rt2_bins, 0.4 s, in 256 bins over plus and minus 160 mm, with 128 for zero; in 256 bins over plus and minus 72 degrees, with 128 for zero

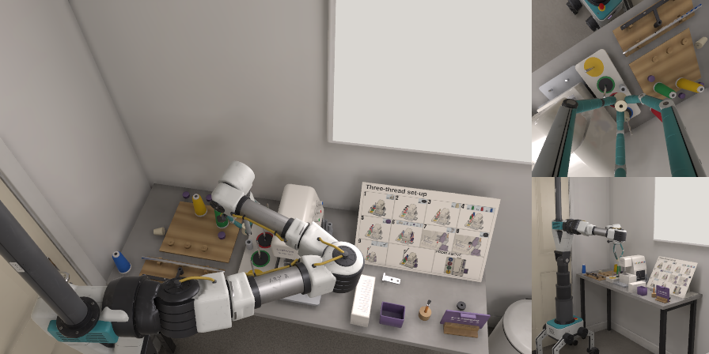R 444 -280 981, 12 5 -99, 94 33 13, 18, tips 0 -15 198, 14 7 199, -14 8 199. Base. Camera -418 -512 2281, 63 11 -77, 6 -99 -9

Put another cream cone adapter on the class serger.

0 121 116 113 128 128 128 250 128 128 128 128 128 128 128 128 128 128 128 128
